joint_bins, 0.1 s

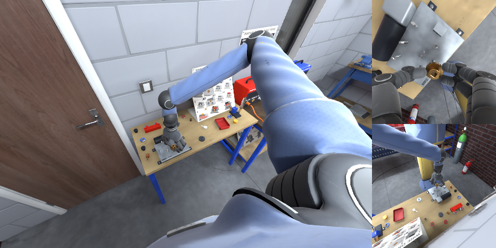R joints 97 38 -121 121 -64 -8 -48, 606 -185 92, 0 1 -100, -81 -59 0, 31, tips 0 -28 160, 15 25 160, -15 26 160. Torso joints 819. Base. Camera 130 -41 816, 62 -31 -72, -44 -90 0

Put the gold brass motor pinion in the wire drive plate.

126 129 128 128 130 125 128 26 128 128 128 128 128 128 128 128 128 128 128 128 128
